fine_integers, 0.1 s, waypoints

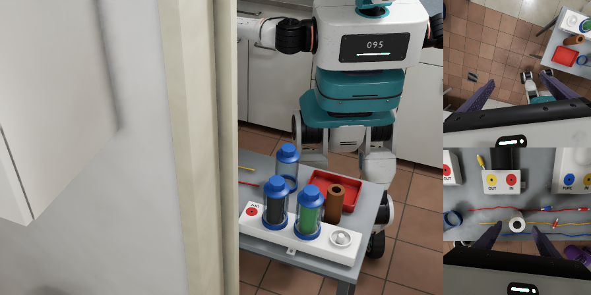R 194 -537 156, 0 0 -100, -56 -83 0, 84. L 373 233 400, 0 0 -100, 0 -100 0, 128. Base. Camera 1590 -475 1248, -77 0 -64, 3 100 -3
19418,-53690,15604,30033,-9133,9,8409,37348,23305,40011,31409,17,2,12800,0,0,0

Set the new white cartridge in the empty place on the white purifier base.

19325,-53672,11116,30038,-9128,41,8409,37333,23390,40061,31410,17,2,12800,-10,0,-1
